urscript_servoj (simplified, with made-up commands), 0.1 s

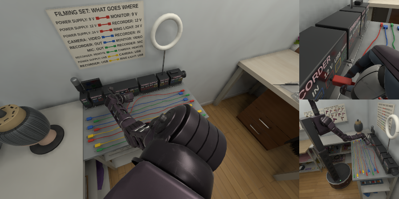R joints 26 5 24 59 -59 -71 134, 491 -452 53, 46 -44 -77, -67 -75 3, 0, tips 10 32 103, 13 50 105, 6 38 52, -9 36 47, -18 35 43. Torso joints 733. Base. Head -59 52. Camera 87 -66 697, 31 -53 -79, -86 -51 0
servoj([0.4599, 0.0797, 0.4186, 1.0308, -1.0354, -1.2340, 2.3377])
rq_move(255)
set_thumb([0.010, 0.032, 0.103])
set_index([0.013, 0.050, 0.105])
set_middle([0.006, 0.038, 0.052])
set_ring([-0.009, 0.036, 0.047])
set_little([-0.018, 0.035, 0.043])
set_torso([0.733])
set_base([0.000, 0.000, 0.0000])
set_head([-1.0383, 0.9083])

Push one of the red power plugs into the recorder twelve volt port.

servoj([0.4844, 0.0923, 0.4146, 0.9862, -1.0403, -1.2182, 2.3558])
set_thumb([0.018, 0.056, 0.090])
set_index([0.018, 0.023, 0.091])
set_middle([0.006, 0.038, 0.053])
set_base([0.000, 0.000, 0.0001])
